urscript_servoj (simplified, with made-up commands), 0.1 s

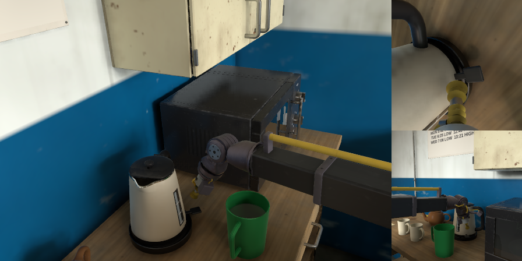R joints -79 87 134 135 10 -61 -145, 183 822 92, -7 46 -89, 63 -67 -39, 40. Torso joints 627. Camera -483 406 711, 76 45 -46, 49 -87 -5
servoj([-1.3736, 1.5121, 0.134, 0.135, 0.1821, -1.0605, -2.5254])
rq_move(0)
set_torso([0.627])

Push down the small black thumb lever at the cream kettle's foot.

servoj([-1.3751, 1.4866, 0.139, 0.141, 0.1909, -1.0640, -2.5531])
